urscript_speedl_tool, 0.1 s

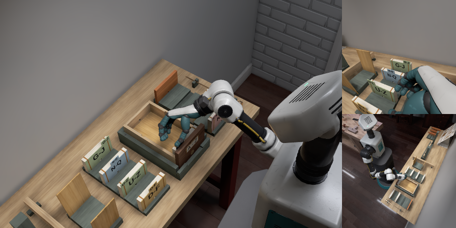R -64 1076 767, -35 73 -59, -88 -4 47, 35, tips 15 22 124, 21 72 125, 4 72 125, -13 72 122, -28 74 109. Base. Camera 2123, -4 78 63, 100 6 0

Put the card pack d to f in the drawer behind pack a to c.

speedl(in_tool([0.009, -0.005, 0.014, -0.01, 0.01, -0.03]), a=5)
rq_move(161)
set_thumb([0.000, 0.000, 0.000])
set_index([0.000, 0.000, 0.000])
set_middle([0.000, 0.000, 0.000])
set_ring([0.000, 0.000, 0.000])
set_little([0.000, 0.000, 0.000])
set_base([0.000, 0.000, 0.00])
